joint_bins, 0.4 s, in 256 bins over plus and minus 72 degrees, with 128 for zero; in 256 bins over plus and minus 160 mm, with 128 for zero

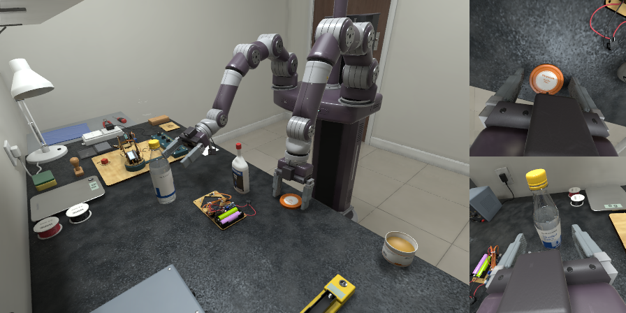R joints -13 53 31 57 3 -32 -2, 742 -34 889, 92 19 -33, 20 -98 0, 94. L joints 10 38 31 82 0 17 -1, 514 269 778, 18 3 -98, 16 -99 -1, 92. Torso joints 651. Camera 1014 700 1286, -51 -72 -47, -79 60 -7

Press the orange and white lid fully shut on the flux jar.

128 126 129 130 128 127 128 255 128 128 128 128 128 128 128 249 128
